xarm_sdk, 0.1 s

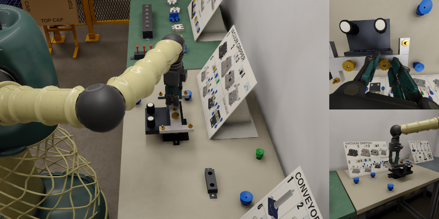R 657 8 133, 0 0 -100, 22 98 0, 33. Camera 728 -1095 1017, -7 76 -65, 100 7 -3
arm.set_servo_cartesian([657.1, 7.5, 132.8, 179.9, 0.0, 167.2])
arm.set_gripper_position(251)

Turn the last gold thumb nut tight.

arm.set_servo_cartesian([656.5, 8.0, 132.5, 180.0, 0.2, 193.6])
